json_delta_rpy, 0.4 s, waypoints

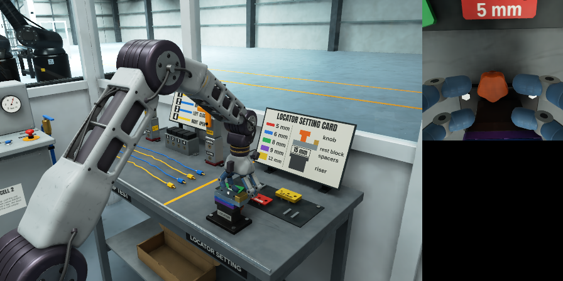R 890 70 58, -4 -1 -100, 0 -100 1, 36, tips 18 -26 131, 18 26 131, -18 26 131, -18 -26 131. Base. Camera 195 -536 588, 65 68 -34, 71 -70 -3

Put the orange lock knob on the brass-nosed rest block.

{"arm": {"position": {"x": -4.8, "y": -0.7, "z": -37.7}, "thumb": {"thumb_x": 0.0, "thumb_y": -0.1, "thumb_z": 0.0}, "index": {"index_x": 0.0, "index_y": -0.4, "index_z": -0.5}, "middle": {"middle_x": 0.0, "middle_y": 0.0, "middle_z": -0.2}, "ring": {"ring_x": 0.0, "ring_y": -0.7, "ring_z": 0.3}}, "base": {"forward": -0.1, "left": 0.0, "turn_left": 0.0}}
